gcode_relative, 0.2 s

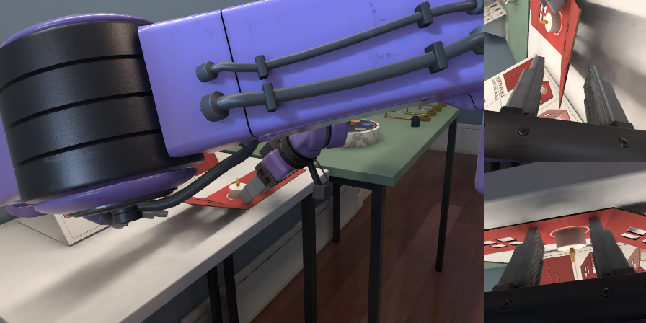R 509 -63 20, 71 -5 -70, 8 100 0, 50. L 570 132 79, -7 -89 -45, 4 45 -89, 44. Base. Camera 115 566 337, 53 -79 -32, -84 -53 -7

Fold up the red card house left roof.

T1 G91 G1 X0.0 Y0.0 Z0.0 A0.0 B0.0 C0.0 S50.1
T2 G91 G1 X-0.1 Y-5.4 Z-2.7
